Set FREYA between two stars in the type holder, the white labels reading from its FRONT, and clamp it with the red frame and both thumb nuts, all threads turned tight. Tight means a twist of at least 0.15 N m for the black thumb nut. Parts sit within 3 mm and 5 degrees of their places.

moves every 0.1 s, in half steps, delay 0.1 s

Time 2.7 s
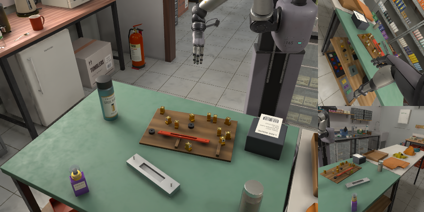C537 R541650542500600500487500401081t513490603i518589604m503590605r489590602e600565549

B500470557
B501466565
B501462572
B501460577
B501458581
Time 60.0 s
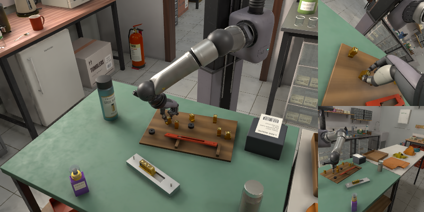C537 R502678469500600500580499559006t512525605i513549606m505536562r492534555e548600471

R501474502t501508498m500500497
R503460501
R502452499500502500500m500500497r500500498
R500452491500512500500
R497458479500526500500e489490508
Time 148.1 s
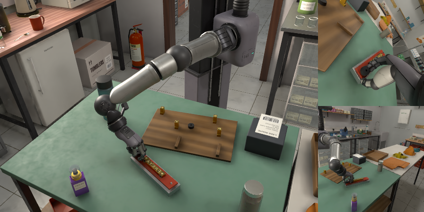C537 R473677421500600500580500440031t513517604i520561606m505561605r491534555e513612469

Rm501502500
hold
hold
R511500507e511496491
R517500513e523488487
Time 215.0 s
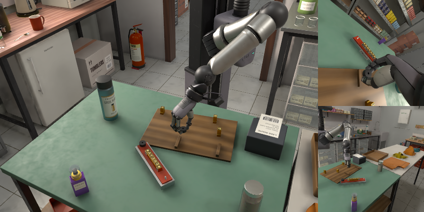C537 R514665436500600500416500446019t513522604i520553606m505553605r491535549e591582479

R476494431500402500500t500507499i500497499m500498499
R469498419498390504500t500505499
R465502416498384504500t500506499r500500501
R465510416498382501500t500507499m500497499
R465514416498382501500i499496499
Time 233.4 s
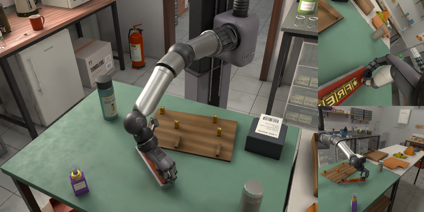C537 R498677396499600500577500436023t513521605i520556606m505557605r491534555e515609469

R504498500500546500500t499500500i500498500m500495500
R503498501500582500500m500494500e527414514
R501498502500614500500t500505499i499498499m500499499
R498498504500636500500t502511497i499495498m500498498r500501498
R499498505500644500500t503513497r500500497
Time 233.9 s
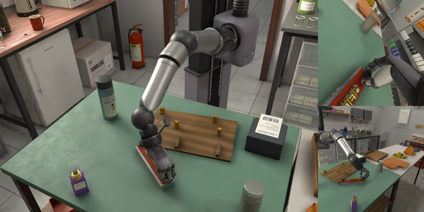C537 R498677395500600500546500411020t511520605i520552606m505552606r491534555e518597471

R499498505501640502500
R499498503501634502500t502509498i499495499m500495498r500500498
R499498503501624502500r500500498
R501498502498618501500i498493498r500500498
R503498501498614501500
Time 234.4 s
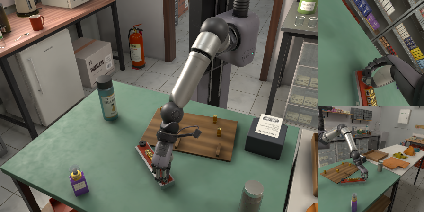C537 R497676396500600502450501413018t514523604i521553606m505553605r491534552e546589463

R503498501498616501500r500500498
R504498502500618500500
R504500502500626500500
R502500503500636500500r500501498
R502498503499628503500
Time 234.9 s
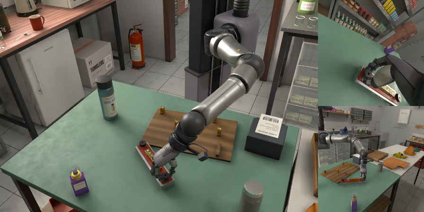C537 R497677395502600501402502480018t512522604i520552605m505553605r491534549e571618455

R502498503499608503500
R502498503501572502500
Rr500501499
R502498503499514498500
hold
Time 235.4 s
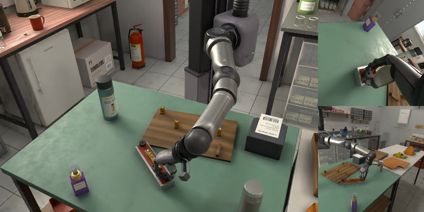C537 R497677396500600501412499547018t512523604i520552605m505554605r491535547e551627454

hold
hold
R503498501499498498500t501505499i500496499m500497499
R503498501499496498500t500501500i500499500m500499500
R503498501499494498500t500499500i500501500m500501500
R503498501499490498500t500498500i499502500m500502500
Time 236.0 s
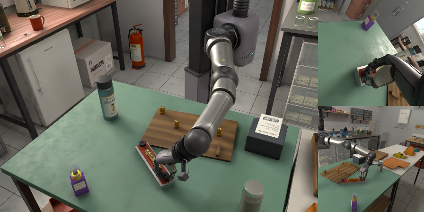C537 R498677396500600501412500548019t513522604i520553606m506554605r491536547e551627454

R501496502499476498500t500496500i499503500m500503500e544500500
R501494502500454500500t500494500i500507500m500506500r500500501
R501490502500420500500t500497500i500508499m500506499r500499504
R501490502498390501500i500505500m500504500e601454511
R500490504498376501500r500499505e578428515
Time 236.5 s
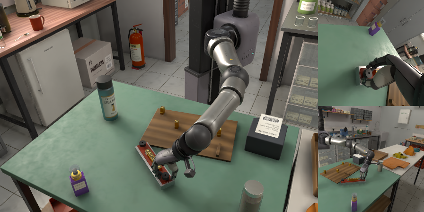C537 R498676395501600501403501526030t513517604i520560606m506560605r491535548e562626454

R499494505499374503500i500499500r500499505e534404515
R497496506500380504500
R496498505500384504500
R498496504499386503500r500500501
R499498503499384503500
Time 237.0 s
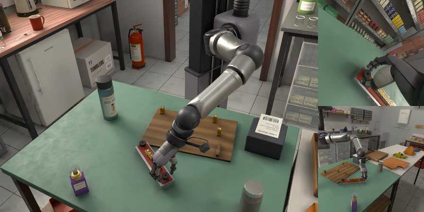C537 R498675395501600501419501442032t513517604i520561605m506562606r491534555e567604457

R503498501499378503500
R504498500498370501500
R506496499498362501500
R504498500498356501500e386558522
R503502501498354501500
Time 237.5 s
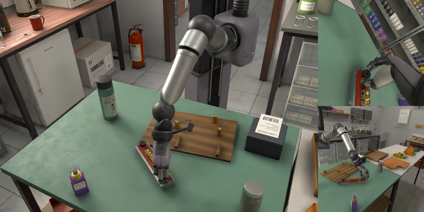C537 R498675395500600501495501400032t513517604i520561605m506562606r491534555e529588470

R502504503500368500500
R500506504500392500500
R497504506500428500500t499500500
hold
hold
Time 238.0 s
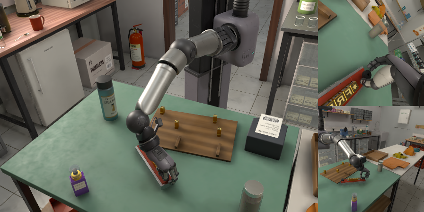C537 R498677395499600500574500433032t513517604i520561605m506562606r491534555e516608468

hold
R504498502500500500500
hold
Rt500505500i500495500m500494500
R502498503500502500500
R502498503500504500500t500505500i500495500m500494500
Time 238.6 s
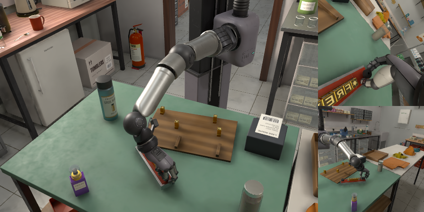C537 R498677395499600500578500437030t512518604i520560605m506561606r491534555e515610468

Rt500504500i500495500m500494500
R503498501500510500500t500504500i500495500m500494500
R503498501500526500500t500499500m500499499
R503498501500550500500t501504499i500498499m500497498
R503498501500586500500t501510498i499498499m499496498r500500498e531410514
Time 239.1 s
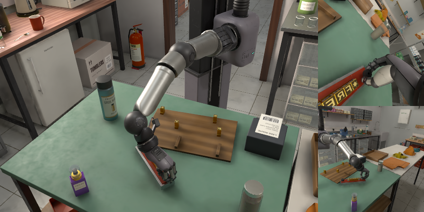C537 R498677395500600500574500433020t512521605i520553606m506554606r491534555e516608468

R501496502500616500500t501511497
R499496503501638502500t501512497i500498499r500500497
R499496503501644502500i500497499m500497499
R499496503501640502500t502510498r500500498
R499496503499632503500t502509498m500496498r500500498
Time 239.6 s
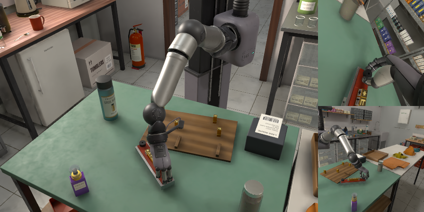C537 R498677396500600501504501400018t512523604i520554605m505553605r491534552e526590470

R499496503499624503500m500495498r500500498
R501498502498618501500
R504498500498614501500t499506498m500498499r500501498
R503498501498616501500m500499500e620672468
R503498501500620500500t500508498m500498500
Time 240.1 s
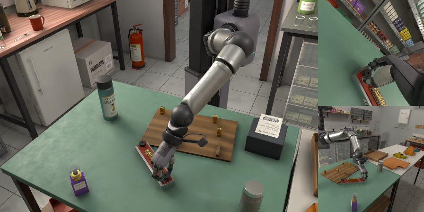C537 R497677396500600501424501435018t513523604i520554605m505552605r491534550e564601458

R504498502500628500500t502509498m500497499r500501499
R502498503500636500500t503510498
R502498503499626503500i499496499m500495498r500501499
R499498503501604502500t504508498i499495499
R500498504501568502500
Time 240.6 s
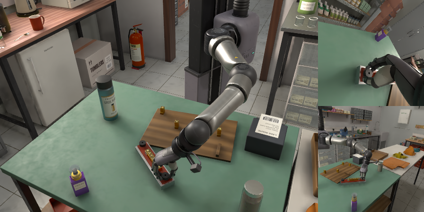C537 R498677396501600500402501520018t511524604i520554605m505554606r491536548e564626454

hold
hold
hold
hold
Rt501506499m500496499
